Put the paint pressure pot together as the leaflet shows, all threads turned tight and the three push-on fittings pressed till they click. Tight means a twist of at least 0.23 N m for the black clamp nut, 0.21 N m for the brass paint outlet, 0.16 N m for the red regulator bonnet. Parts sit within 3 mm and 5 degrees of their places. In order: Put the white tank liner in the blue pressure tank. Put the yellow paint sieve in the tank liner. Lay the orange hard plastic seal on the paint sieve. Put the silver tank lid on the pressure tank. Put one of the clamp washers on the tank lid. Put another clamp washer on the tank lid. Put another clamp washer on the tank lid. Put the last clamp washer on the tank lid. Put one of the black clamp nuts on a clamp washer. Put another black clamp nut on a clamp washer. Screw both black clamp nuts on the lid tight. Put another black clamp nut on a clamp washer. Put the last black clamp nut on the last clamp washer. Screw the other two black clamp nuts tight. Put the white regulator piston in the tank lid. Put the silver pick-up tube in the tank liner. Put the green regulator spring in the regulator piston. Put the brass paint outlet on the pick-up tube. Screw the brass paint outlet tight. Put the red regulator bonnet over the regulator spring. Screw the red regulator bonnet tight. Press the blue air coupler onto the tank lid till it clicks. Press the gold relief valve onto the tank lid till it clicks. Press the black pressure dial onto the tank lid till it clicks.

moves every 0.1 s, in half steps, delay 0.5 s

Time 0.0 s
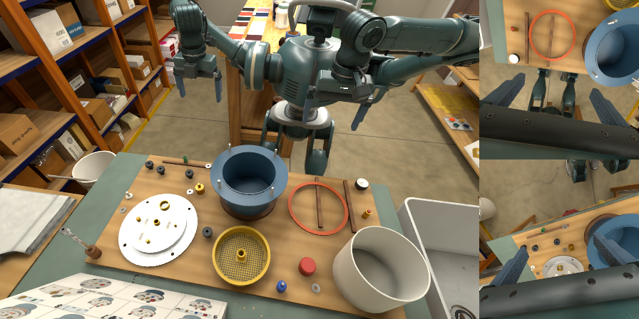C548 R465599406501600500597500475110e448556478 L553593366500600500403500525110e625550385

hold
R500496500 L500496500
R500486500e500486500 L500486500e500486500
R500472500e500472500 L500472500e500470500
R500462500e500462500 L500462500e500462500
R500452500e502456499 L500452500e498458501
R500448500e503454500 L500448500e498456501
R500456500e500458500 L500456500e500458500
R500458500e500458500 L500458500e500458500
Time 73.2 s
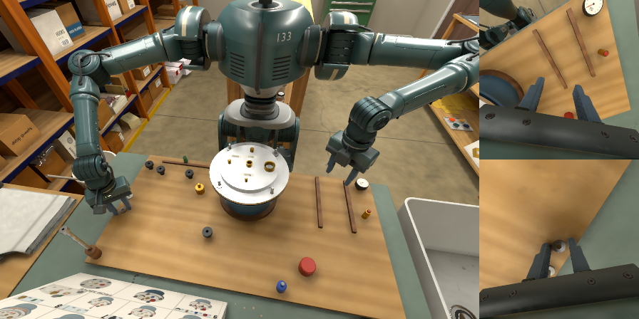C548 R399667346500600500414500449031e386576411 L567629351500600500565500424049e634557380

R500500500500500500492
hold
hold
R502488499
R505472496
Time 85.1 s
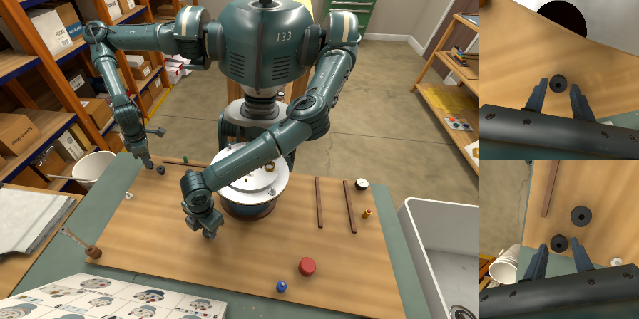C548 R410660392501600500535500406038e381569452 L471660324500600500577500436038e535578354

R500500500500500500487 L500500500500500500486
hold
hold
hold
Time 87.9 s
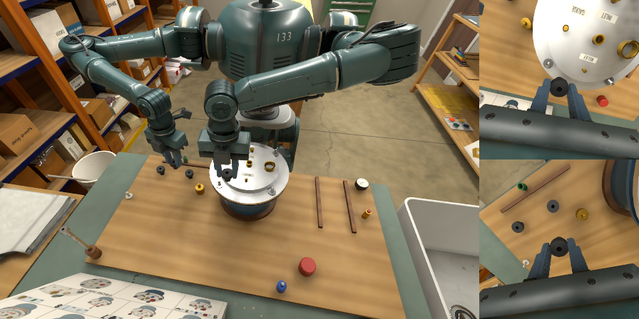C548 R447633368500600500592500461028e386565411 L490613343500600499600500492029e563541350

R563464457500464500500 L568506567502474499500e549480517
R560468460499464498500 L558510557501476502500e538482515
R555478463499466498500 L540516542501482502500
R545488467500468500500 L523516525502488499500
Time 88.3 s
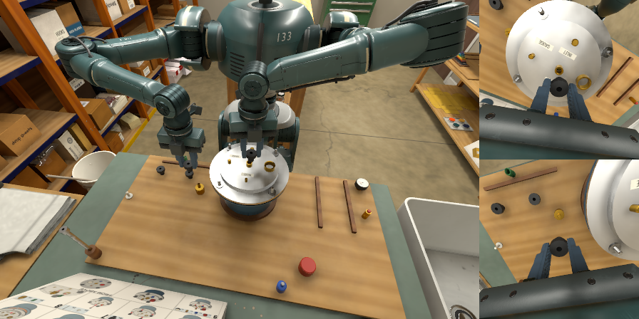C548 R459626359499600500599501485028e396561394 L504613358500600499600500510029e578535352

R529498479500476500500 L509508509
R516506488500484500500
R506506495 L500500500500500500500
L500500500
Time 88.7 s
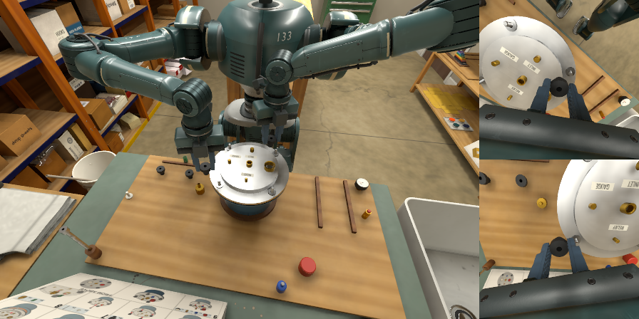C548 R475617349499600500599501516028e408556382 L521614374500600499595501530029e588530356

hold
hold
hold
hold
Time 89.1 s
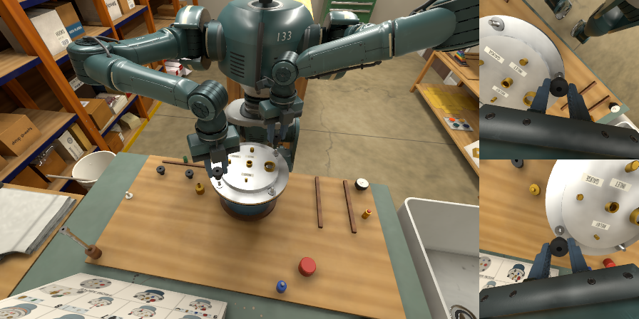C548 R482616344499600500594501535028e415556377 L524616377500600500594500535029e589530357

R498500501
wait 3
R501502502 L502502499
R501506504 L500504497
R499508506 L502506496
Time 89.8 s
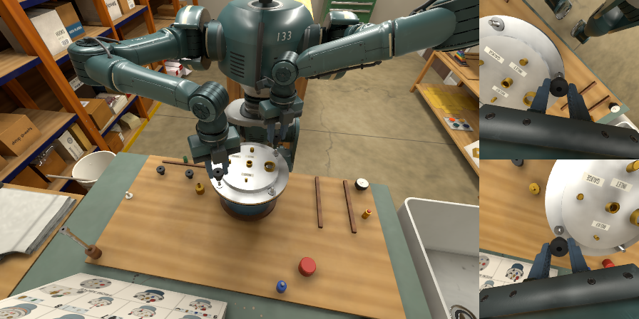C548 R482617344499600500594501535028e415556377 L524616377500600500593500536029e589531357

R497508507502500499500 L502506496
R497508507 L504506495
R498510504 L503506493
R501512502 L503506493
R502512499 L502508496
R500510500 L500510500
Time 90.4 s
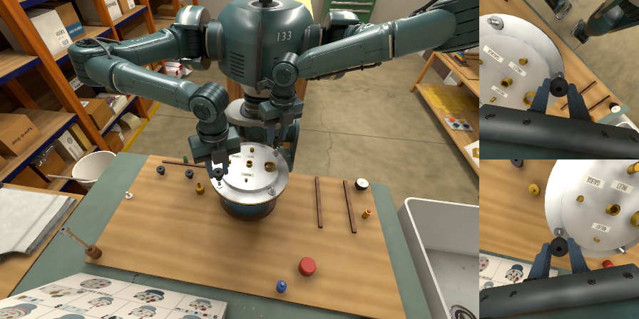C548 R482618345499600500594501535028e415557377 L524617377500600500593500536029e590531356

R500510500 L498510501
R500512500 L500510500
R500512500 L500510500
R500512500 L500512500
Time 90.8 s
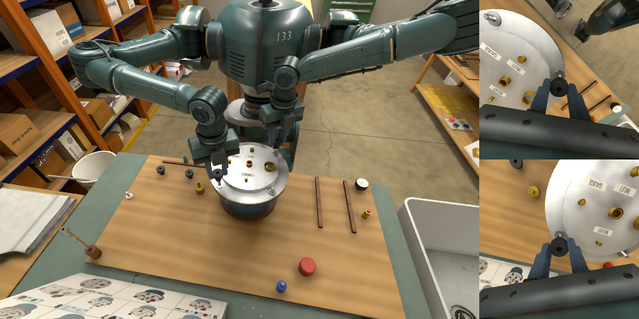C548 R482620346500600501594500535028e414558377 L524618376500600500593500535029e590532356

R500510500 L501512502
R500510500 L500510500
L500510500
L500510500
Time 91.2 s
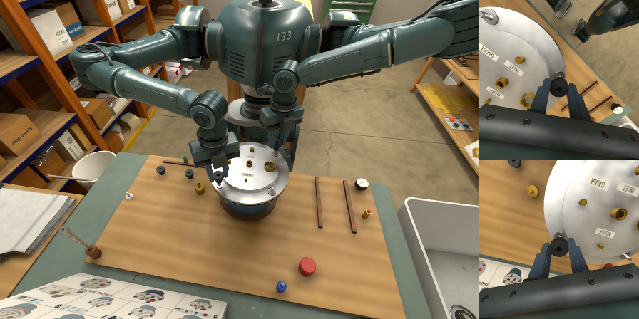C548 R482622346500600501594500535028e414559377 L524620376500600500593500536029e590533355

L500506500
hold
hold
R500504500500544500500
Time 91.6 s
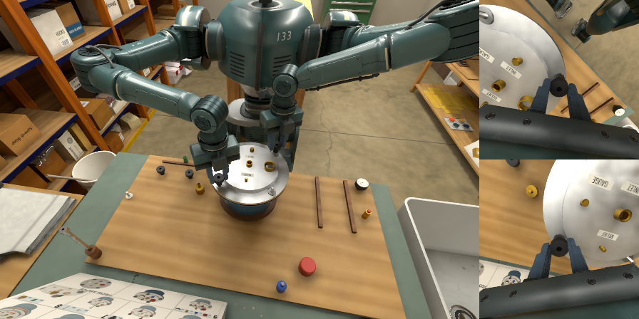C548 R482624346500600501594500535028e414560377 L525623376500600500593500536029e589534354

R500506500500590500500
R500506500500604500500
R500506500500602500500
R500506500500578500500
R500506500500552500500
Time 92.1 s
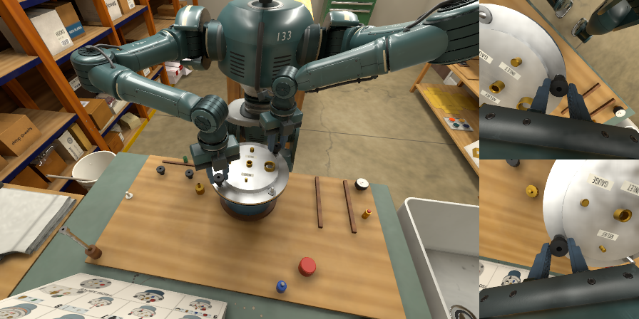C548 R482624346500600501594500535028e414561377 L524624376500600500593500536029e588535354

R500506500500538500500e498496501
R498504501500536500500
R498506501500536500500
R498506501500542500500
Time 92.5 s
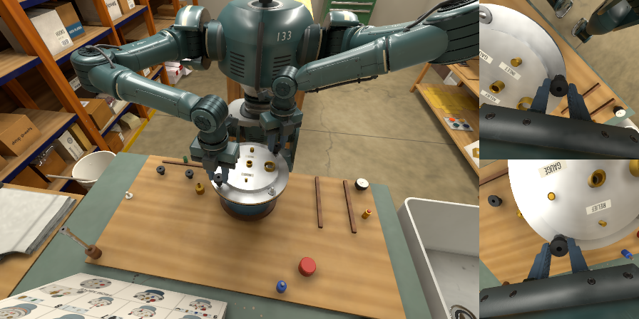C548 R482624346500600501594500465028e414561377 L524624376500600500593500536029e588535354

R500506500501566502500
R498506501501592502500
R498506501500606500500e498496501
R498506501500608500500 L500502500500508500500
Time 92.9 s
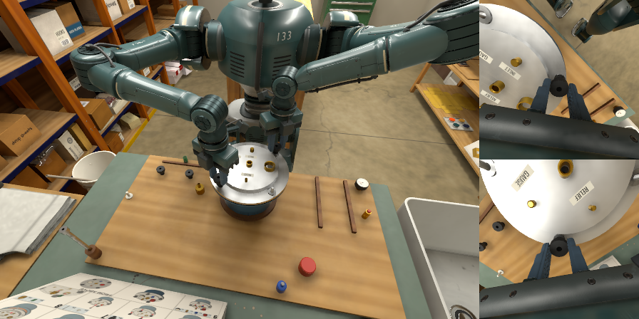C548 R482624346500600500577500436028e414560377 L524624376500600500593500536029e588535354

R498506501502608499500 L500502500502546499500
R498506501502608499500e503492500 L500502500502586499500
R498506501501608502500 L502502499500604500500e504510499
R498506501501608502500 L502502499500610500500
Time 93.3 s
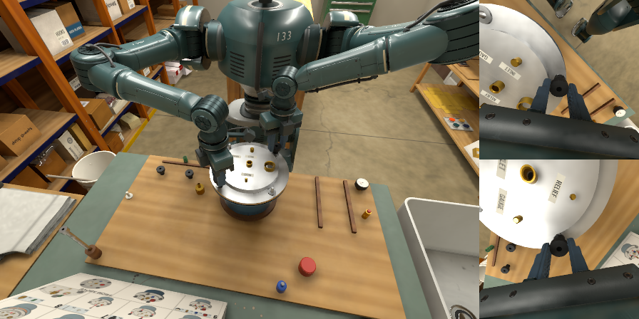C548 R482625346500600500538500407028e414560377 L524624376500600500593500536029e588535354

R498506501502608499500 L500502500499608498500
R498506501502608499500 L500502500500608500500
R500506503503608500500 L502502499500608500500e503510498
R500506503503608500500 L502502499500610500500
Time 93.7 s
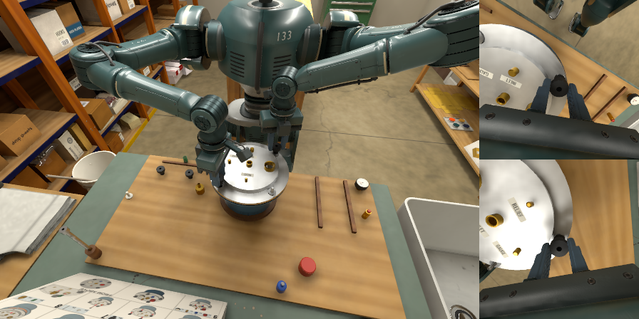C548 R482625345500600500459500409028e414558377 L524624376500600500600500503029e589537354

R500506503502608499500 L502502499500608500500
R500506503502606499500 L502502499499606498500
R501506502502608499500 L502502499499608498500e499508498
R501506502502604499500e503490500 L502502499500602500500
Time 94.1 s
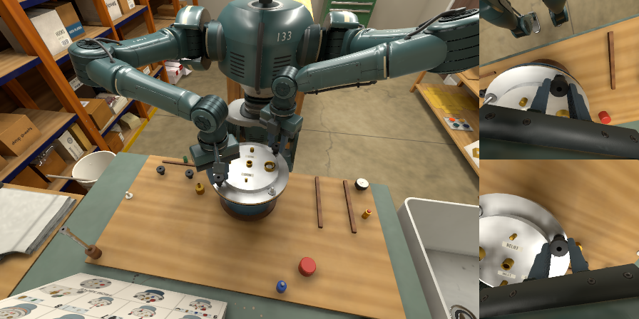C548 R482625345500600500406500466028e415557377 L524624376500600500571500429029e590539353

R501506502502578499500 L502502499500578500500
R501506502502550499500 L502502499499550498500
R501504502502540499500 L502502499499538498500
R501504502502538499500 L502502499500536500500
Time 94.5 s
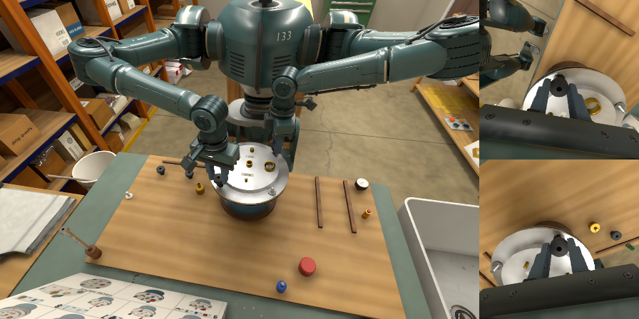C548 R482625345500600500411500545028e415556377 L524624376500600500496500400029e591542352

R501506502502536499500 L502502499500534500500
R501506502502526499510 L502502499500540500500
R501506502502474499508 L502502499500566500500e500500500
R500504500500420500500 L502502499500592500500
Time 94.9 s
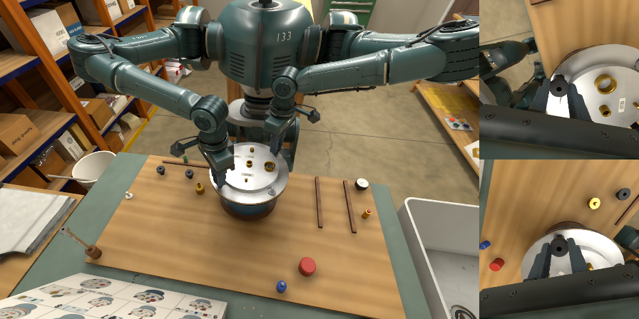C548 R482625345500600500447500585028e415554377 L524624376500600500444500417029e591543352

R500498500500396500500 L502502499499604498500
R500500500500390500500 L502502499499608498500
R499500498500390500500 L502502499500606500500e500506500
R500500500500390500500 L502502499500606500500
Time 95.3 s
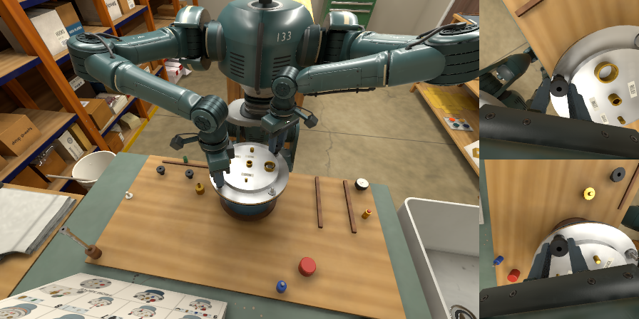C548 R482625346500600500473499596032e415554377 L524624376500600500420500440029e592544352

R502500499499392498500 L502504499499606498500
R502500499499392498500e498500501 L502504499499606498500e496508498
R500500500500390500500 L502504499499608498500
R500500500500388500500 L502504499500594500510
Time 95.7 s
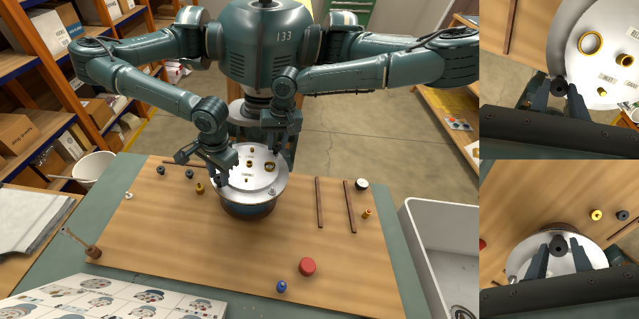C548 R482625346500600501423499564036e415556377 L524624376500600500400500501029e592546351

R500502500500390500500 L502504499500516500508e498496501
R499500498500390500500 L500502500499434498500
R500500500500392500500 L498498501499398498500
R500500500500392500500 L500500500500392500500
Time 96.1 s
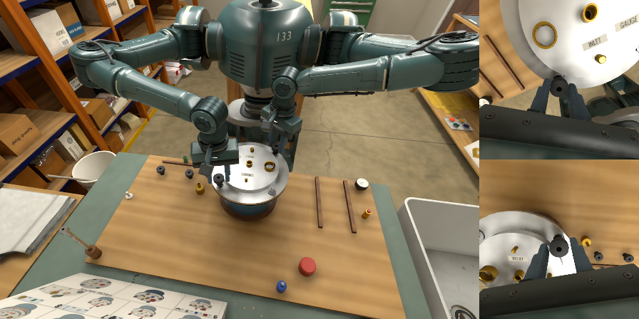C548 R482625346500600501403500477036e415557377 L524624376500600500439500579029e592547351

R500500500500390500500e498500501 L502500499500390500500e501492502
R500500500499388498500 L500500500500388500500
R500500500499390498500 L497500500500390500500
R500500500500392500500 L499500498498390501500e501490502
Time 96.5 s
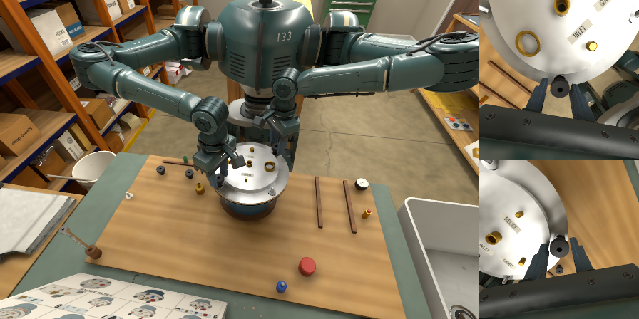C548 R482625346500600501453501412036e414559377 L525624376500600500451500587037e592547351

R500500500500390500500 L500500500498390501500
R500500500500390500500 L500500500501390502500e500490503
R500502500500390500500 L500500500501390502500
R500502500500390500500 L500500500500390500500
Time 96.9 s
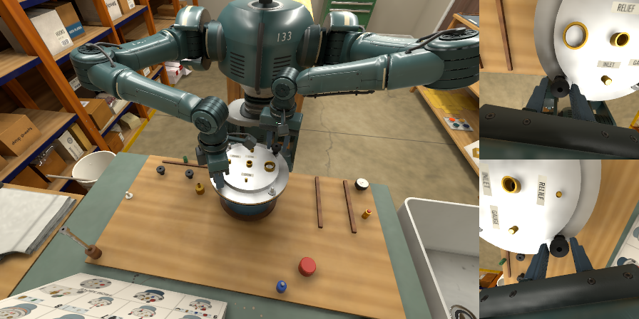C548 R482625346500600501534501406036e414560377 L525624376501600500402501522037e591545351

R500500500500390500500e500498500 L500500500500390500500e495490504
R500498500500390500500 L500500500500390500500
R500500500500390500500 L501500502500390500500
R500502500500404500488 L500500500500390500500e495488504
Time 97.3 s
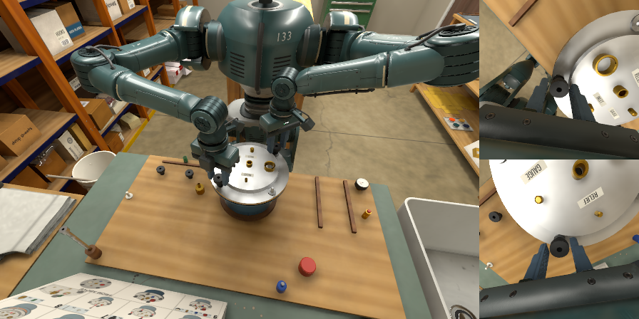C548 R482625346500600501592500462036e414561377 L525624376500600500418500442037e591544351

R500500500500482500500 L500500500500390500500
R500500500500566500500 L500500500500390500500
R500500500500604500500e500492500 L500500500500390500500e495488504
R500500500500610500500 L500500500500390500500
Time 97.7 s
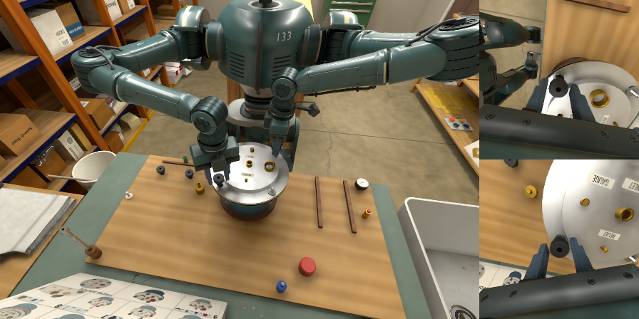C548 R482625346500600501591500543036e414561377 L524624375500600500488500401037e591542352

R500500500500610500500 L500500500500390500500
R500500500500604500500 L500500500500398500500e494486505
R500500500500578500500 L500500500500422500500
R500500500500550500500 L500500500500450500500
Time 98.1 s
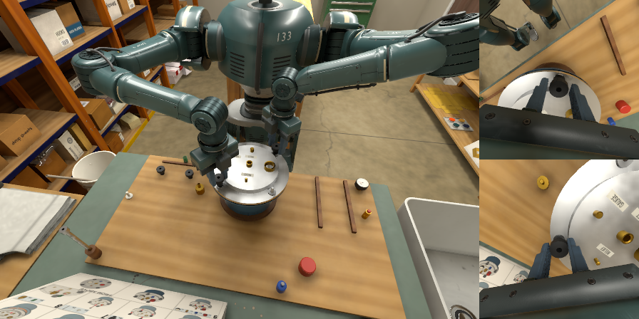C548 R482625346500600501583500556028e414562377 L525624376500600500566500425037e590540353

R500500500501540502500 L500500500500462500500
R500500500500536500500 L500500500500464500500
R498500501500536500500 L500500500500464500500
R498500501501540502500 L500500500500460500500
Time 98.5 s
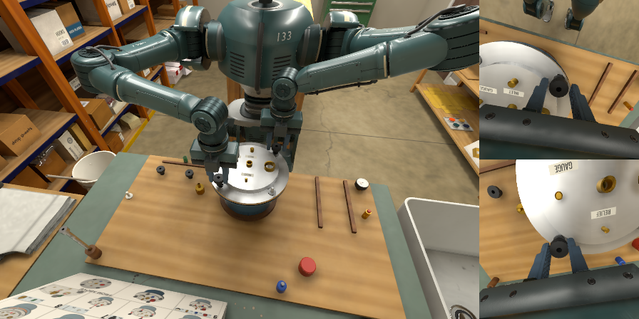C548 R482626346500600501597500477028e414561377 L525624375500600500600500497037e589537353

R498500501500566500500e502490499 L500500500500434500500e494488505
R500500500500594500500 L500500500500420500488
R498500501501608502500 L498500501500486500500
R498500501501612502500 L498500501500566500500
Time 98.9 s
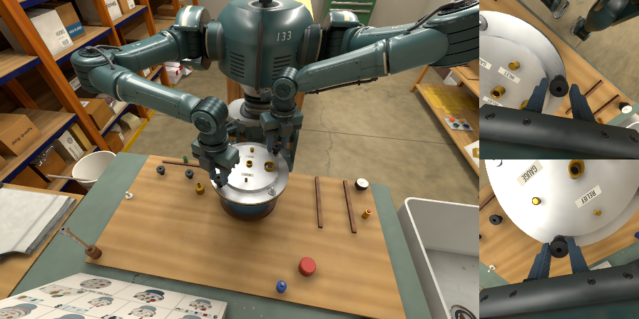C548 R482626346500600500584500446028e414561377 L525624375500600500595500531037e589536354

R498500501501610502500 L500500500500604500500
R498500501500608500500e503492500 L500500500500610500500e503510498
R498500501502610499500 L501500502499610498495
R498500501503610500500 L501500502499610498500
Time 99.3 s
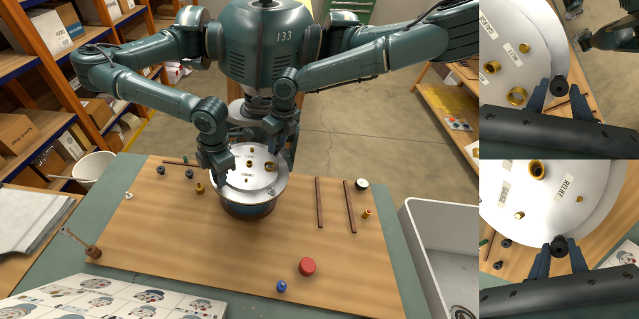C548 R482626346500600500548500412028e414560377 L525624375500600500572500570033e588534354

R498500501501610502500 L501500502500610500500
R498500501501606502500e503490500 L501500502500604500500e503510498
R498500501502580499500 L501500502499580498500
R498500501500552500500 L503500500502552499500
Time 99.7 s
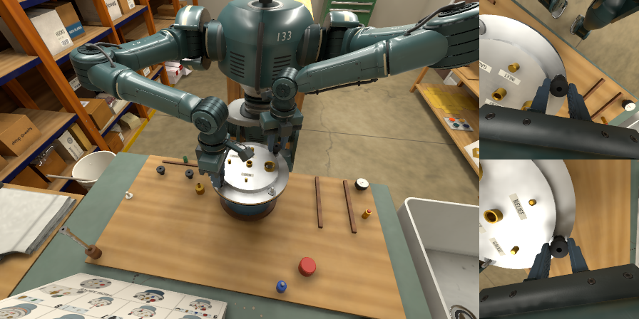C548 R482626346500600500466500406028e414559377 L524624375500600500599500513029e589537354

R500500503501538502500 L503500500502538499500
R500500503502536499500 L503500500499536498500
R500500503502536499500 L503500500499536498500
R500500503501542502500 L503500500499540498500
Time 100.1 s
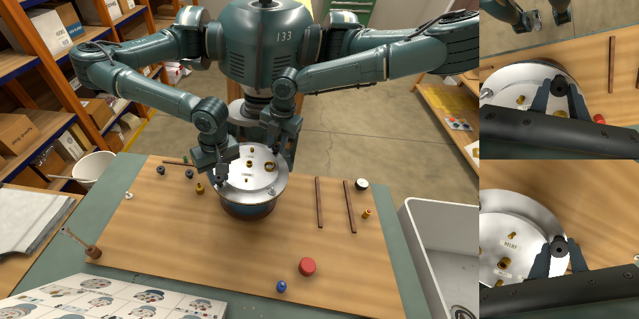C548 R482626345500600500408500461028e415558377 L524624375500600500577500436029e590539353

R500500503501566502500 L503500500499566498500e500502500
R500500503502594499500 L503500500499596498500
R501500502502608499500e503490500 L503500500499608498500e500508497
R501500502503610500500 L502502499499608498500
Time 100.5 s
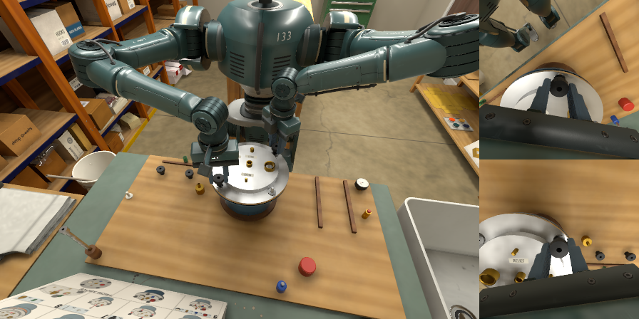C548 R482626345500600500400500494028e415557377 L524624375500600500551500414029e590540352

R501500502502610499500 L502502499499608498500e500504497
R501500502500602500500 L503502498500610500500
R501500502501562502500 L502502499500610500500
R501500502502522499500 L502502499499610498500e502506496
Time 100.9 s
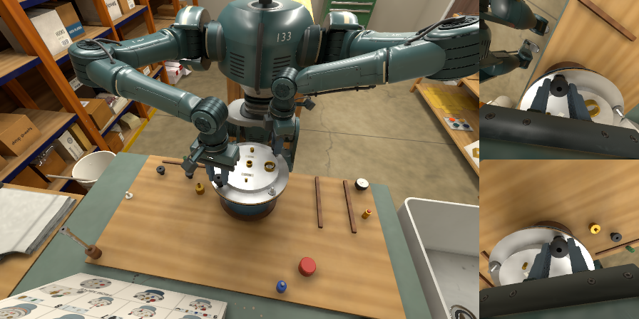C548 R482626345500600500410500543028e415557377 L524624376500600500502500400029e591542352

L502502499500610500500
L500502497500602500500
L500502497498562501500
L500502497498522501500e497496502
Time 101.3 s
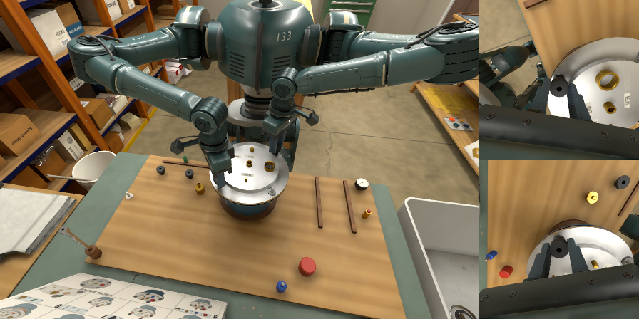C548 R482626346500600500470500595028e415555377 L524624376500600500428500431029e591544352

hold
hold
R501500502501452502510 L500500497
R501500502500406500508 L500500497500506500500
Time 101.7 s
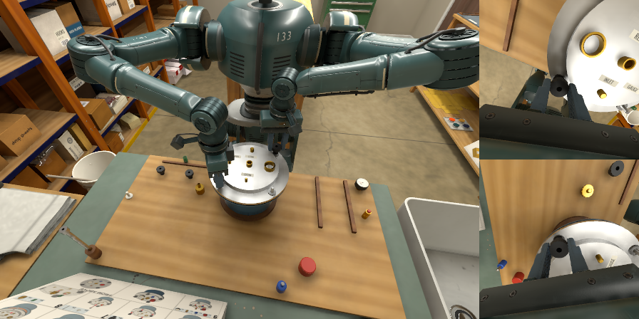C548 R482626346500600500479500598028e415555377 L524624376500600500400500505029e592546351

R500500500500390500500 L500500497500534500500
R499498498500390500500e500502500 L500500497500564500500
R502500499500390500500 L500500497500580500500
R500500500500390500500 L500500497500582500500
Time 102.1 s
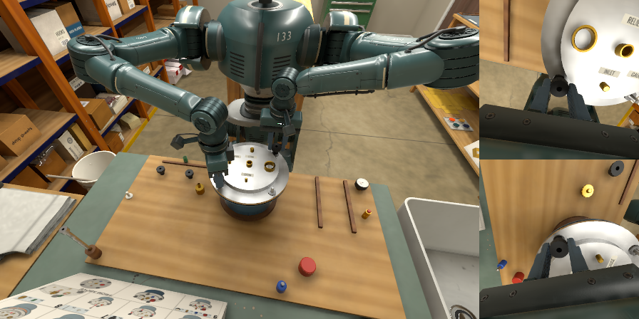C548 R482626346500600500479500598028e415555377 L525624376500600500401500515029e592545351

R499500498500392500500 L499500498500582500500e499500498
R499500498500390500500 L499500498500584500500
R500500500500390500500 L499500498500584500500
R500500500500390500500 L499500498500570500510
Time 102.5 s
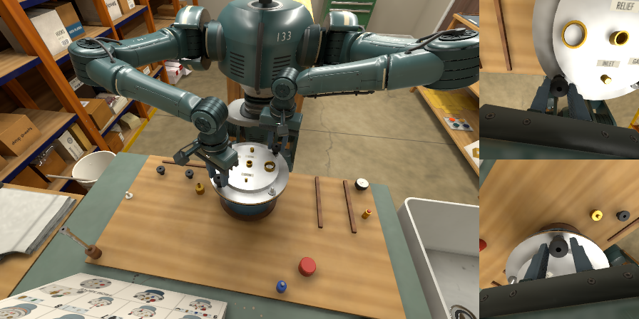C548 R482626346500600501417499556036e415556377 L525624376500600500408500540029e592546351

R500500500500390500500e498500501 L500500500500502500508
R500502500499392498500 L500500500500428500500e500488503
R500500500499390498500 L500500500500396500500
R500500500500390500500 L500500500500390500500
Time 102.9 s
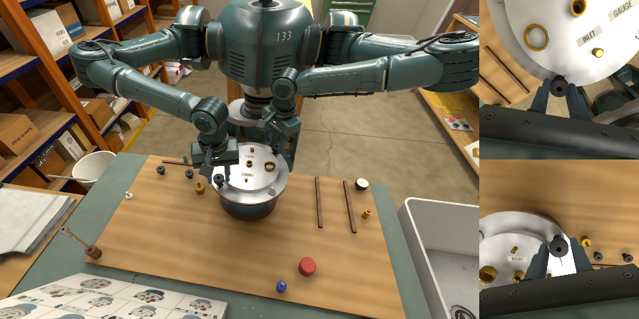C548 R482626346500600501403500476036e415558377 L525624376500600500450500586029e592547351

R500502500500390500500 L500500500500390500500
R500500500500390500500 L500500500500390500500e497490502
R500498500500390500500 L500500500500390500500
R500500500500392500500e502498499 L498500501498390501500
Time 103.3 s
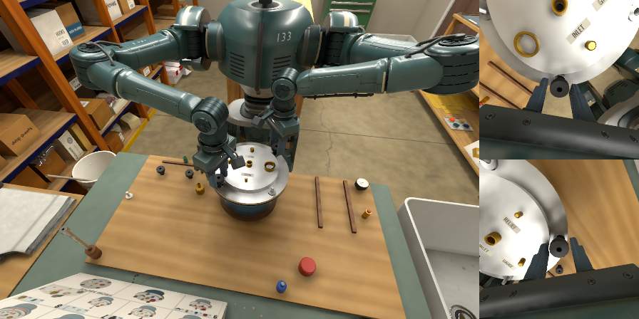C548 R482626346500600501453500412036e414559377 L525625375500600500452500588037e592547351

R500502500500390500500 L500500500498390501500
R500500500500390500500 L500500500500392500500e497490502
R500500500500390500500 L500500500500390500500
R500500500500390500500 L500500500500390500500
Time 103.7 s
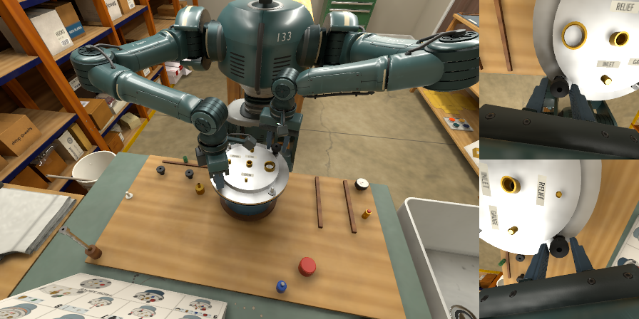C548 R482626346500600501534501406036e414560377 L525625375500600500403500523037e592546351

R500500500500390500500 L501500502500390500500e501490502
R500500500500392500500 L500500500500390500500
R500500500500392500500e500498500 L500500500500392500500
R500500500500406500488 L500500500500390500500e500486503
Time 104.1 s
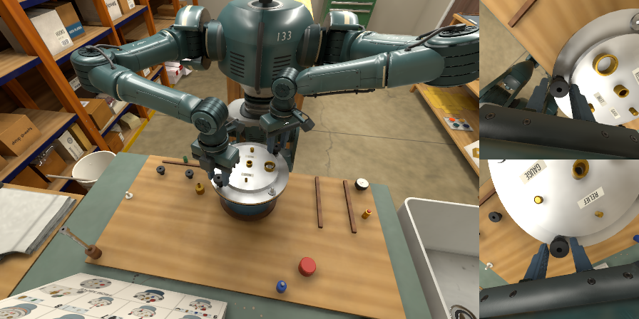C548 R482626346500600501592500462036e414561377 L525625376500600500417500444037e591544351

R500500500500484500500 L500500500498390501500
R500500500500564500500 L500500500498390501500
R500500500500602500500 L500500500500390500500e500488503
R500500500500610500500 L500500500500390500500
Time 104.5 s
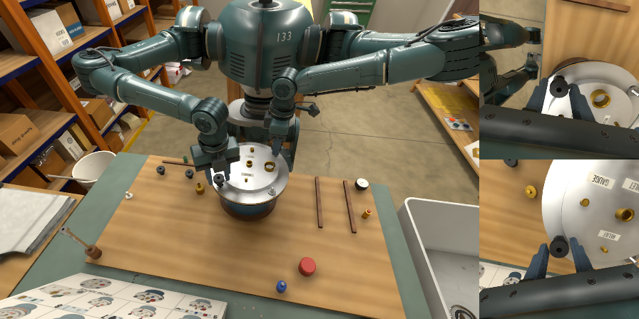C548 R482626346500600501591500542036e414562377 L525624376500600500487500401037e590542352

R500500500500612500500 L500500500500390500500
R500500500500610500500e500492500 L500500500500392500500e495486504
R500500500500610500500 L500500500500390500500
R500500500500610500500 L500500500500390500500
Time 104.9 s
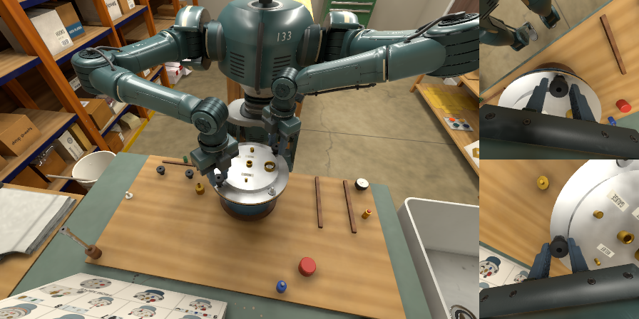C548 R482626346500600501583500556028e414562377 L525625376500600500565500424037e590540352

R500500500500610500500 L500500500500392500500e495486506
R500500500500610500500 L500500500500406500488
R498500501500608500500e504492499 L498500501500484500500
R498500501501610502500 L500500500500566500500
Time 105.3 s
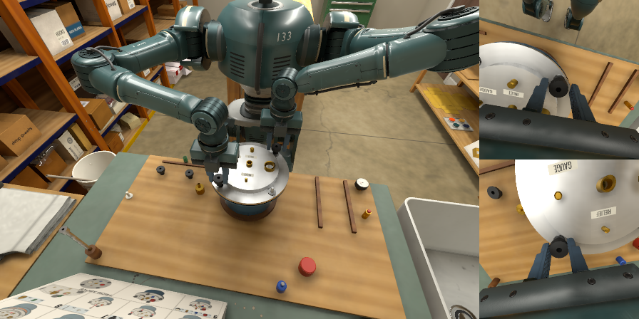C548 R482626346500600501597500475028e414561377 L525625376500600500600500497037e589537353

R498500501501610502500 L501500502500602500500e504510495
R498500501500610500500 L501500502500610500500
R498500501502610499500 L501500502500612500495
R498500501503610500500 L501500502500610500500
